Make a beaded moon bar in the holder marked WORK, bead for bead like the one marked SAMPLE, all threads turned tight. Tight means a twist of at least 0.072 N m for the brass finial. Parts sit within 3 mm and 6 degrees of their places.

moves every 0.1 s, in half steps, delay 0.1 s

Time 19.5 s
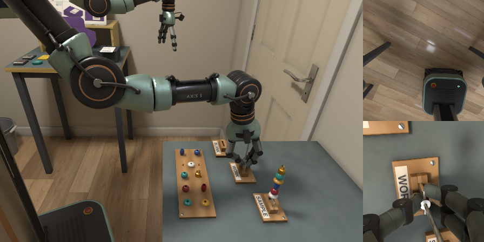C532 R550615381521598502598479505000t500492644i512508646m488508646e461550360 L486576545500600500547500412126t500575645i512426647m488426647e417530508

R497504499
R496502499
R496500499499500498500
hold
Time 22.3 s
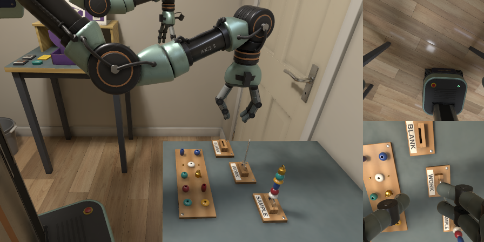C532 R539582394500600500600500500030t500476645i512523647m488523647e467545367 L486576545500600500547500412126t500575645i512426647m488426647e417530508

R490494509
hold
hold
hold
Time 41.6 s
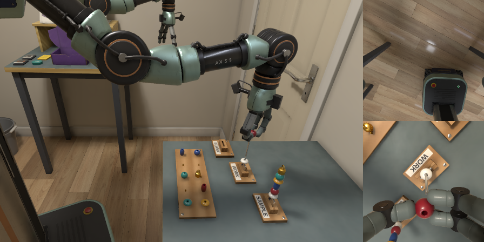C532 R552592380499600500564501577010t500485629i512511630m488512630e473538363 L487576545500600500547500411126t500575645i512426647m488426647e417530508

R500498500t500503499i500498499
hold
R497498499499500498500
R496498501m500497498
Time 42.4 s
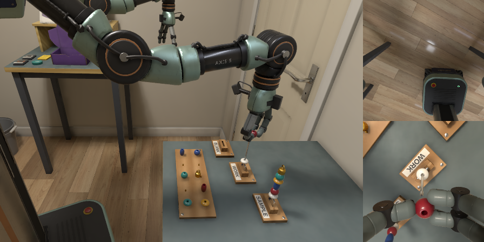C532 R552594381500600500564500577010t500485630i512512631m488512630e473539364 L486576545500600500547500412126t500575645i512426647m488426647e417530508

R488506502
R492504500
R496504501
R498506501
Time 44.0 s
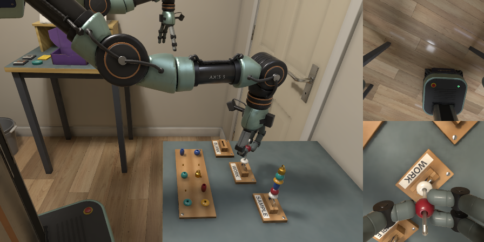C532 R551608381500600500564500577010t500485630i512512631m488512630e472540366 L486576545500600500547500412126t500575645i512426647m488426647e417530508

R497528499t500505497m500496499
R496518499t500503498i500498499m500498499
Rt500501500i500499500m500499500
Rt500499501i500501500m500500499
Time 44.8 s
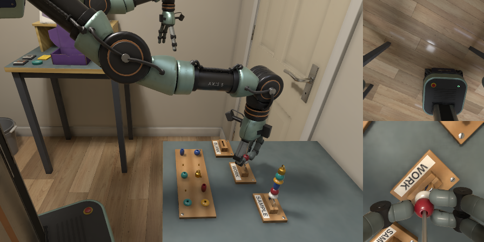C532 R551614381500600500564500577017t500481630i512515630m488515630e473539368 L486576545500600500547500412126t500575645i512426647m488426647e417530508

Rt500501500
hold
Rm500501500
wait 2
R496484501t500499500i500502500m500501500
R496466501m500501500
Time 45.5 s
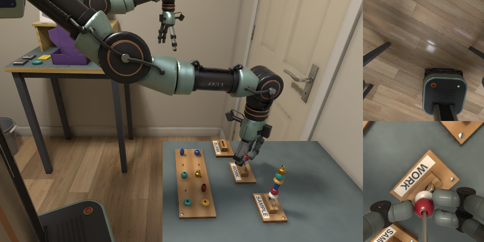C532 R551614381500600500564500577018t500482629i512516630m488517630e473539368 L486576545500600500547500412126t500575645i512426647m488426647e417530508

R497436499
R496416499
R494408500
R488420502
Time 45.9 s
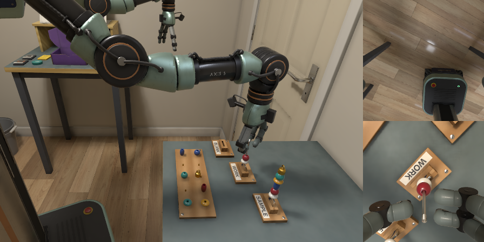C532 R551598381501600500564499577020t500481629i512518630m488517630e472540364 L486576545500600500547500412126t500575645i512426647m488426647e417530508

R468448510
R443474520
R413502531501498502500
R396524536
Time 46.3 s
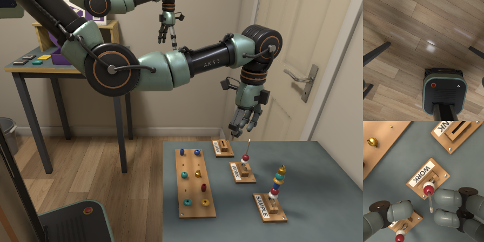C532 R540592385501600500564500577020t500481629i512518630m488518630e465546359 L487576545500600500547500412126t500575645i512426647m488426647e417530508

R392548537
R399566538
R404574536501498502500
R410572534
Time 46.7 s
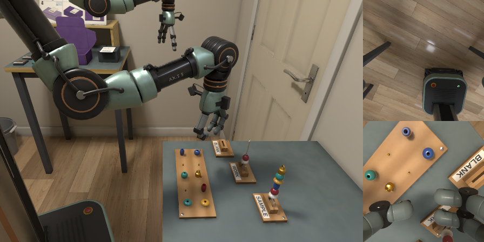C532 R522602392501600500563500577020t500481629i512518630m488518630e452555358 L486576545500600500547500412126t500575645i512426647m488426647e417530508

R423558528
R438546523
R459530515
R475518508
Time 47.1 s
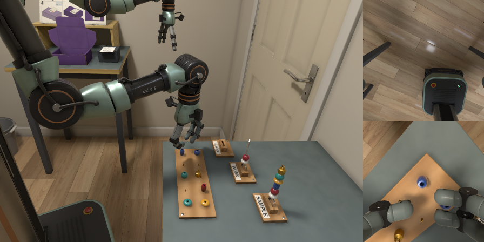C532 R507614397500600500563500578020t500481629i512518630m488518630e438562360 L486576545500600500547500412126t500575645i512426647m488426647e417530508

R489508504
R494502502
hold
hold
R499508496
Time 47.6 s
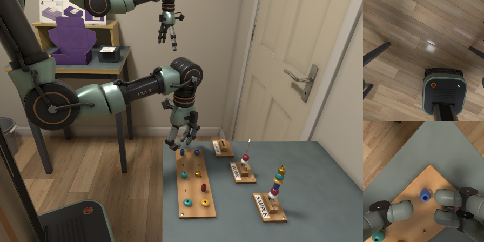C532 R505616398500600500563500578020t500481629i512518630m488518630e434563361 L486576545500600500547500411126t500575645i512426647m488426647e417530508

R501522496
R501532497
R499536498
R499528498
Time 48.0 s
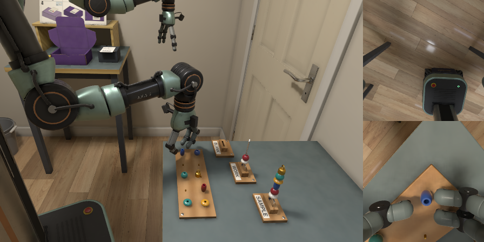C532 R506620398500600500563500578020t500481629i512518630m488518630e434563362 L486576545500600500547500412126t500575645i512426647m488426647e417530508

R497518499
hold
hold
R500498500
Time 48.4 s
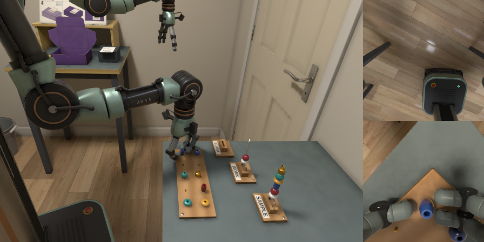C532 R506625398500600500563500578020t500481629i512518630m488518630e434564362 L486576545500600500547500412126t500575645i512426647m488426647e417530508

Rt500505500i500495500m500495500
hold
Rt500505500i500495500m500495500
Rt500503500i500495500m500495500
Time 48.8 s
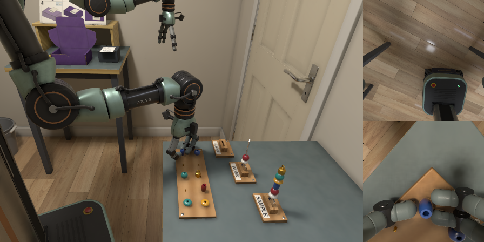C532 R506625398500600500563500578012t500485629i512514630m488514630e434564363 L486576545500600500547500412126t500575645i512426647m488426647e417530508

Rt500503500i500495500m500495500
Rt500503500i500495500m500495500
Rt500498500i500495500m500495500
R497498499i500495500m500495500
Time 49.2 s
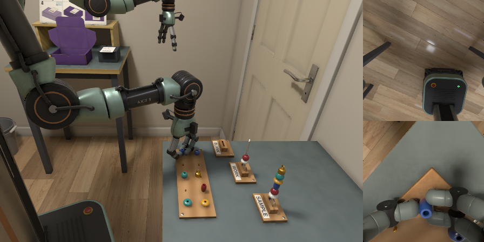C532 R506625398500600500563500578005t500488630i512510631m488509631e434564363 L486576545500600500547500412126t500575645i512426647m488426647e417530508

Rt500501499i500499499m500499499
Rt500504498i500499498m500499498
Rt500506497i500497497m500498497
Rt500506497m500496498
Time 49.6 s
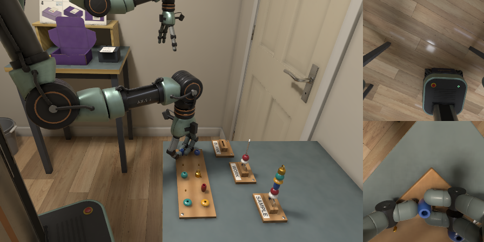C532 R506625398500600500563500578004t500487629i512509630m488508630e434564363 L486576545500600500547500412126t500575645i512426647m488426647e417530508

hold
Ri500496498
Rt500505498
hold
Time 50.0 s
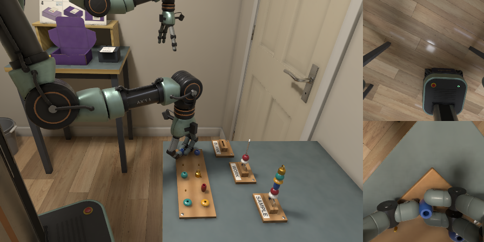C532 R506625398500600500563500578003t500488629i512509630m488507630e434564363 L486576545500600500547500412126t500575645i512426647m488426647e417530508

hold
R497488499
R497478499
R500460500
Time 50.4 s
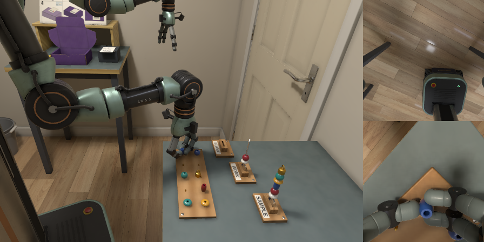C532 R506623398500600500563500578002t500489629i512509630m488507630e434564362 L486576545500600500547500412126t500575645i512426647m488426647e417530508

R505446496
R528434489
R552432480
R577430472
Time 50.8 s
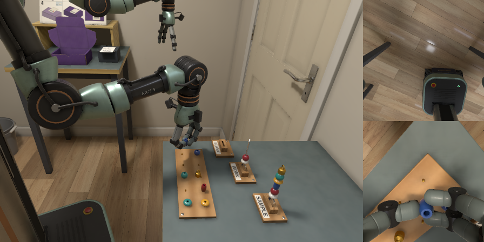C532 R510612396500600500563500578002t500489629i512509630m488507630e437562360 L486576545500600500547500411126t500575645i512426647m488426647e417530508

R590428466
R598426464
R598428464
R592446465
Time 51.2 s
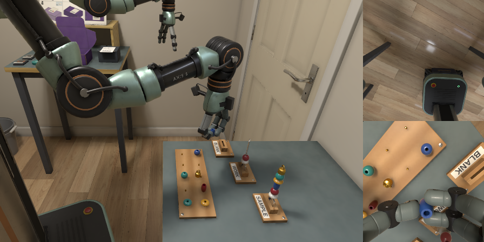C532 R529598389500600500563500578002t500489629i512509630m488507630e454554358 L487576545500600500547500412126t500575645i512426647m488426647e417530508

R588464467
R579484470
R566494476
R549500481
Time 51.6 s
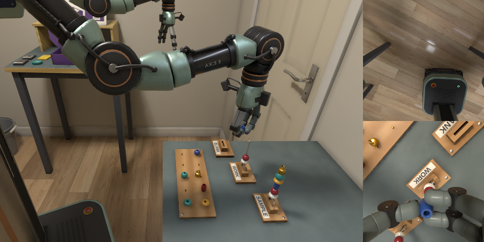C532 R548592382499600501563500578002t500489629i512509630m488507630e471541362 L486576545500600500547500412126t500575645i512426647m488426647e417530508

R530500489
hold
hold
R496498499
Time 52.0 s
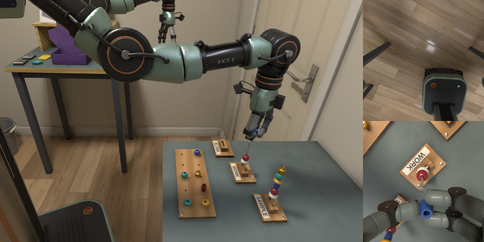C532 R553593380499600500563500578002t500489629i512509630m488507630e474537364 L487576545500600500547500411126t500575645i512426647m488426647e416530508

hold
hold
hold
R492498502
R489502504503500497500
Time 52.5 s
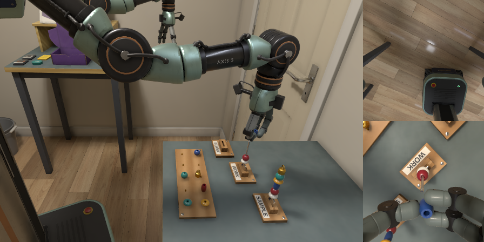C532 R553593380500600500563500578002t500489629i512509630m488507630e474537364 L486576545500600500547500412126t500575645i512426647m488426647e417530508

R487504504
R488504502504500499500
R490504503
R494504500
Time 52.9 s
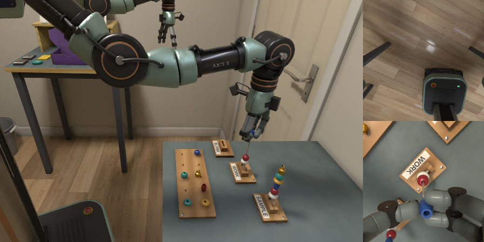C532 R551594381501600502563497578002t500489629i512509630m488507630e472540362 L486576545500600500547500412126t500575645i512426647m488426647e417530508

R496506501
R496506501
R496506501
R496506499
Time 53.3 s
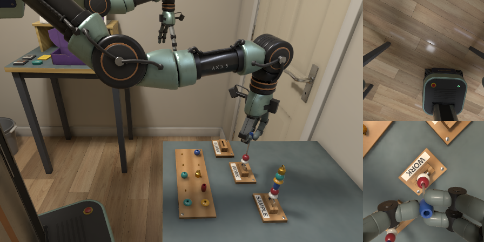C532 R551596381501600503563497578002t500489629i512509630m488507630e472540362 L486576545500600500547500412126t500575645i512426647m488426647e417530508

hold
hold
R498498501
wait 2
R496510499
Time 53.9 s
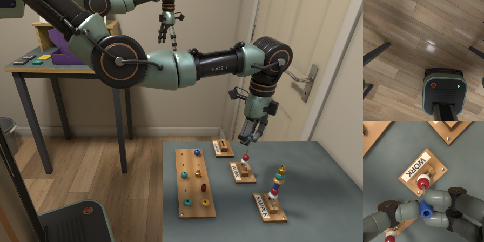C532 R551597381501600503563497578002t500489629i512509630m488507630e472540363 L486576545500600500547500412126t500575645i512426647m488426647e417530508

R496526499
R496544499
R498550501
R498538501
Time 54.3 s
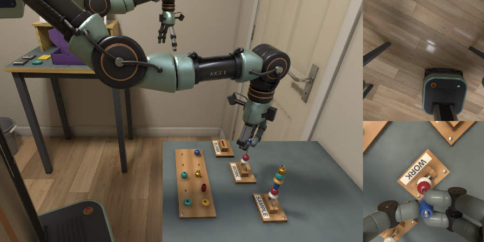C532 R550602381501600503563497578002t500489629i512509630m488507630e471541364 L486576545500600500547500412126t500575645i512426647m488426647e417530508

R496522501
R496508501t500502499i500498499m500499499
Rt500498500i500503500m500505500
Rt500495500i500506500m500508500
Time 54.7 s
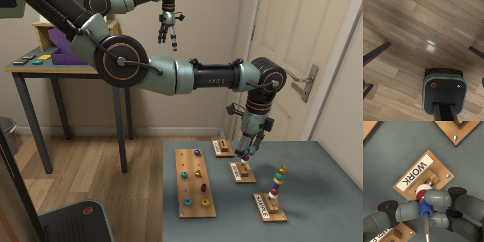C532 R551609381501600503563497578003t500489629i512509631m488507630e472541365 L486576545500600500547500412126t500575645i512426647m488426647e417530508

Rt500495500i500506500m500508500
Ri500505500m500506500
Ri500504500m500504500
Ri500502500
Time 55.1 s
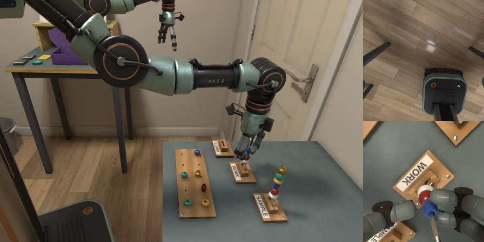C532 R551609381501600503563497578015t500484629i512515631m488515630e472541365 L486576545500600500547500412126t500575645i512426647m488426647e417530508

Ri500499500m500500501
Rm500499500
Ri500499500
Rm500499500
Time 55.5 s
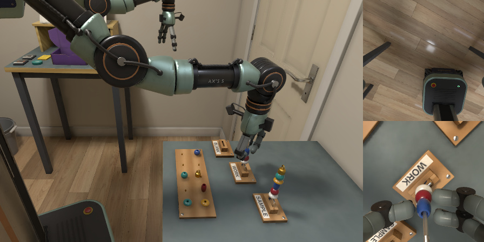C532 R551609381501600503563497578016t500483629i512516631m488516630e472541365 L486576545500600500547500412126t500575645i512426647m488426647e417530508

hold
R497494499t500496500i500505500m500504500
R497482499t500494500i500506500m500506500
R496466499
R496440499i500503500
R493422498
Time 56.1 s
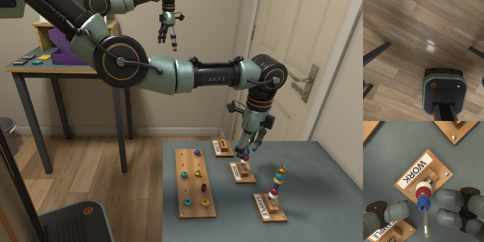C532 R551605381501600503563497578026t500478629i512521631m488521631e471541364 L486576545500600500547500412126t500575645i512426647m488426647e417530508

R486428490500502500500
R474450477500506500500
R452478454500512500500
R433502433498516501500
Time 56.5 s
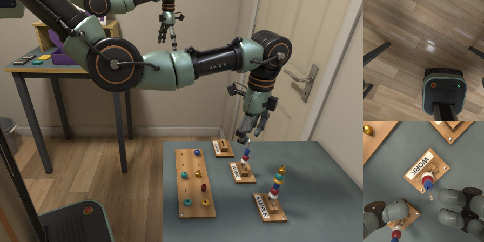C532 R547592378502600502565497576028t500477629i512522631m488522631e467542354 L486576545500600500547500411126t500575645i512426647m488426647e417530508

R424536423499520503500
R425564425501522502500
R429580432499522503500
R435580438499522503500
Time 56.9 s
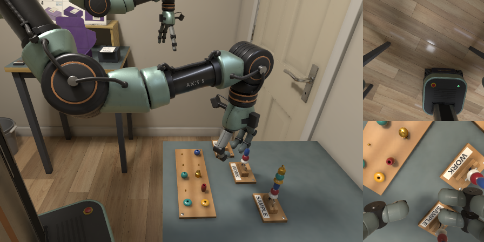C532 R532601362501600501575498566028t500477629i512522631m488522631e454545335 L486576545500600500547500412126t500575645i512426647m488426647e417530508

R444570448498518501500
R455556457500514500500
R470536471500510500500
R480522481
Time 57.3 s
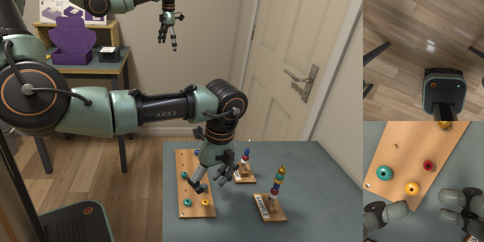C532 R523614353501600500582499557028t500477629i512522631m488522631e447545328 L486576545500600500547500412126t500575645i512426647m488426647e417530508

R489508493500502500500
hold
R496498501
hold
R496500501
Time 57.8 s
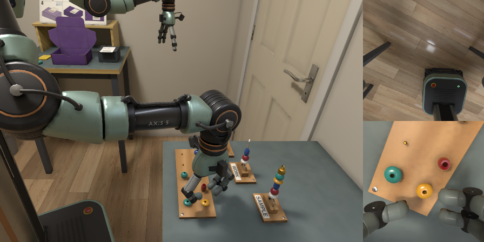C532 R520617351500600501584499555028t500477629i512522631m488522631e445545326 L486576545500600500547500412126t500575645i512426647m488426647e417530508

R498508501498502501500
R499520503
R497530503
R499534503
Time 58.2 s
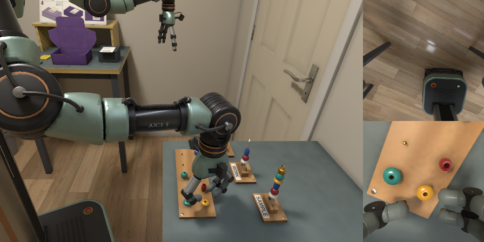C532 R520619351500600500584500554028t500477629i512522631m488522631e445546328 L486576545500600500547500412126t500575645i512426647m488426647e417530508

R496526501
R496516499
R498506501
R498500501
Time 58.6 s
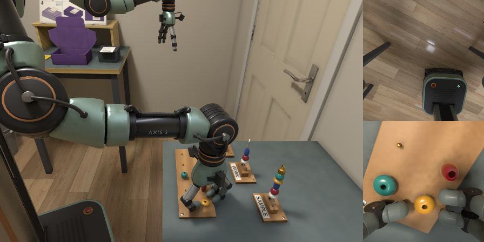C532 R520626351500600500584500554028t500477629i512522631m488522631e445548332 L486576545500600500547500411126t500575645i512426647m488426647e417530508

hold
Rt500506500i500496500m500496500
Rt500507500i500495500m500495500
hold
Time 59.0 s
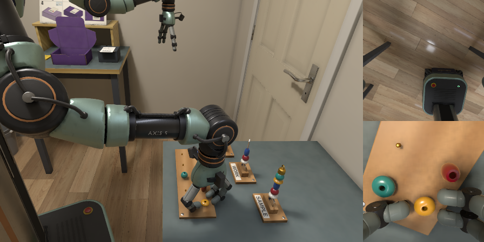C532 R520626351500600500584500554023t500480629i512520630m488520630e445548332 L486576545500600500547500411126t500575645i512426647m488426647e417530508

Ri500495500m500495500
Rt500502500i500495500m500495500
Ri500495500m500495500
Rt500498500i500495500m500501500
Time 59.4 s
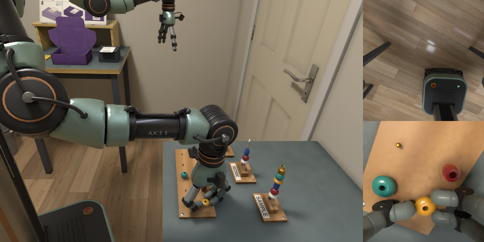C532 R520626351500600500584500554014t500484629i512514630m488515631e445548332 L486576545500600500547500412126t500575645i512426647m488426647e417530508

Rt500500499i500500499m500500499
Rt500503498i500500499m500498499
Rt500502499m500498499
Ri500499500m500498500
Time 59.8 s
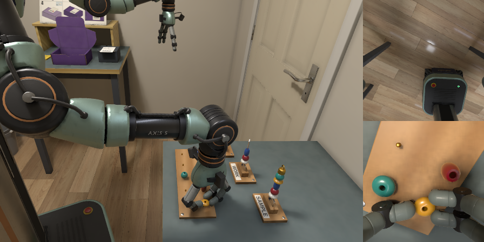C532 R520626351500600500584500554012t500484628i512513630m488514630e445548332 L486576545500600500547500412126t500575645i512426647m488426647e417530508

hold
Rt500501500m500498500
Rm500498499
Ri500499499
Rt500502499i500498499m500498499
R498488501t500502500
R498476501
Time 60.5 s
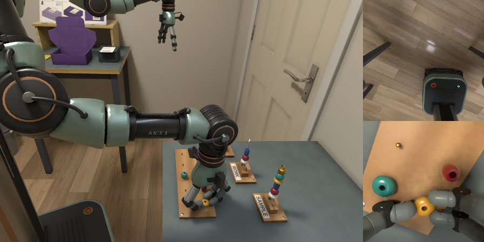C532 R520626351500600500584500554011t500485629i512512630m488513630e445548331 L486576545500600500547500412126t500575645i512426647m488426647e417530508

R501454502i500499500
R505434509t500502499m500497499
R525420528i500498500
R548414548
